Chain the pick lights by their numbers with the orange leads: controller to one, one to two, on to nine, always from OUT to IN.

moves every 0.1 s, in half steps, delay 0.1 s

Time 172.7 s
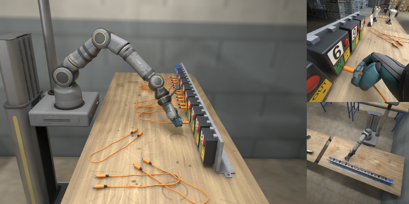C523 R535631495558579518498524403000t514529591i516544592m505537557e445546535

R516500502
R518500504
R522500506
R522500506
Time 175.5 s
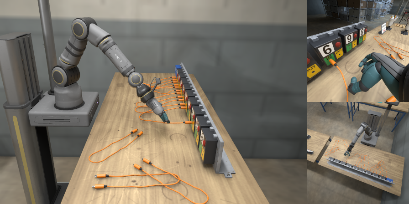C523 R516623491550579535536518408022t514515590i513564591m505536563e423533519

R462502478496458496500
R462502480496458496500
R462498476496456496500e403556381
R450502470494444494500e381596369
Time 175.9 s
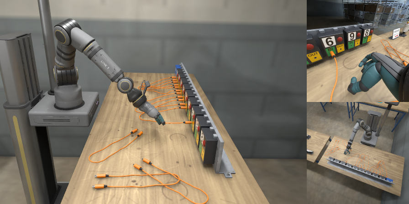C523 R509624488541580544559514420022t514515590i513564591m505536563e409539499

R434504463492426492500e361640365
R420510453490422490500e361666385
R412522451490426488500e383664423
R420534459494446492500e420630459
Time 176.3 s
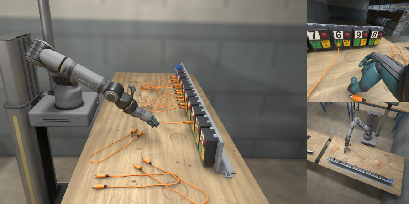C523 R496625481524581553586507450022t514515590i513564591m505536563e386564479

R438538471496464496500
R462528482498482498500
hold
hold
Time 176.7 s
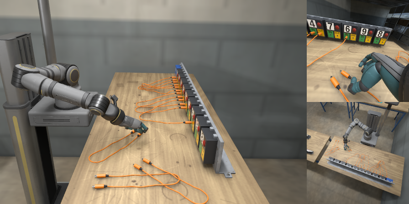C523 R485631476515582555595503469022t514515590i513564591m505536563e379576476

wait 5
R502500502
hold
hold
R502500500
hold
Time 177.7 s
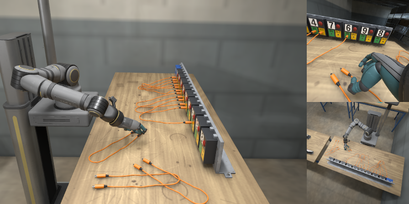C523 R485631476515582555595503469022t514515590i513564591m505536563e379576476

Rt500501500i500499500
R502502502t501506500i501494500
R502504504500502500500t501511500i501488500
R504508506500504500500t501511500i501489500
R504510506500506500500i500495500
R504512508500508500500t500501500
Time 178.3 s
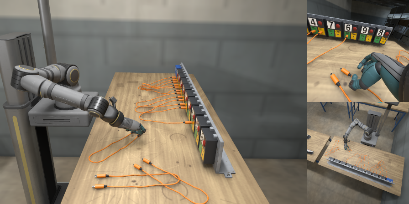C523 R486632476516582555595503468007t515525591i515553591m505536563e379575477

R504514508500508500500t499495499i500498499m500500498
R504516508502508500500t499496500i500498500m499500500
R504518510502508500500t500502500
R504518510500508500500t501503500m500500501
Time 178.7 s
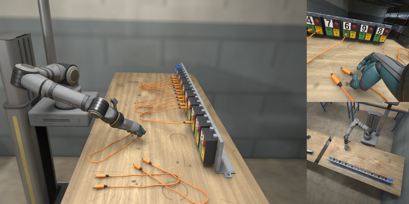C523 R486635478518582555593503464008t514523590i515552591m505536562e380574477

R504518510500508500500t501504500
R504518510500508500500t500500499i500498499
R504518508500508502500t500499500i500499500
R504516508500506502500t500499500
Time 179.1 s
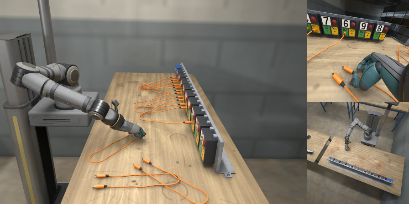C523 R487638479521582554591504459005t515526590i515551591m505536562e381572477

R504514506500506500500t500502499i500498499m500500499
R502510504t500500501i500500501
R502508502t500501500i500499500m500501500
Rt500503499i500498499m500500499
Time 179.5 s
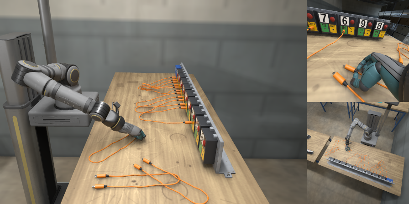C523 R487641480523581553590504456004t515526590i515550592m505536561e381571477

Rt500502500i500501500m500500501
hold
hold
Ri499502502
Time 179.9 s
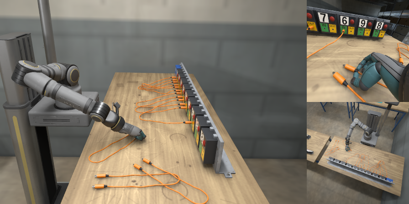C523 R487641480523582553590503456002t515529590i515550591m505536562e382572477

Rt500503500i500498501
Rt500504500i500496501
R502504500t500504500
Rt500501500i501496500
R500506502t500501499i500498499
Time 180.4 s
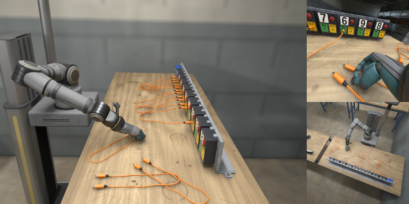C523 R487641480523582553590503456000t515531591i515547592m505536562e382572477

R500506502500500502500t500503498i500497498m500500498
Rm500500497
R500504502
R500496502m500500497
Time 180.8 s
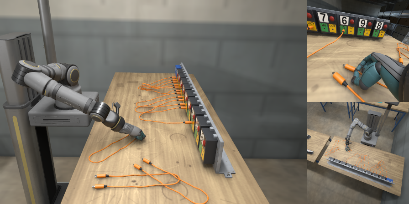C523 R487641480523582553590504456000t515531590i516547591m505536560e382571477

R500476502
R504450502502508502500m500500497
R518426504504528504500t500502500i500498500
R538426506506548506500
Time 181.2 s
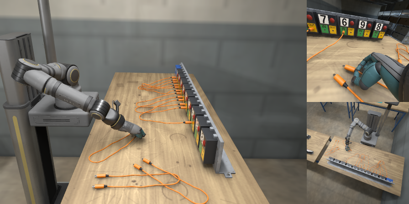C523 R488636480524582553588505453000t515531590i516547591m505536557e382564480

R560452511510562508500t500502499
R576482513512568508500
R576496509510564506500
R566496505506556504500
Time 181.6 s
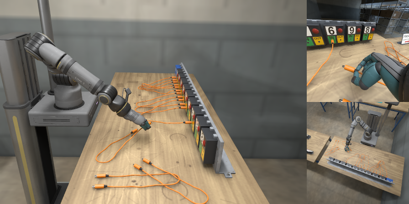C523 R498629482537580547565513425000t514531590i515547592m505536556e404541495

R558496503504550504500t501503499i501497499
R554498503504548504500i501497498
R556500503506546504500t501504498m500501499
R554500505506546504500i500497498
